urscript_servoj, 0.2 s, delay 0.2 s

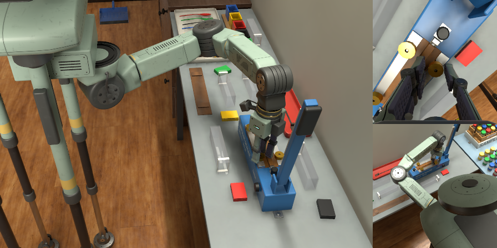R joints -25 100 77 102 77 101 153, 658 -225 101, 0 0 -100, -80 -61 0, 32. Torso joints 586. Base. Camera 353 -1019 921, 9 75 -66, 99 -11 1
servoj([-0.4290, 1.7403, 1.3405, 1.7806, 1.3503, 1.7571, 2.6703])
rq_move(187)
set_torso([0.586])
set_base([0.000, 0.000, 0.0000])

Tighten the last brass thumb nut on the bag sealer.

servoj([-0.4347, 1.7635, 1.3583, 1.7820, 1.3319, 1.7334, 2.3572])
set_base([0.000, 0.000, -0.0002])
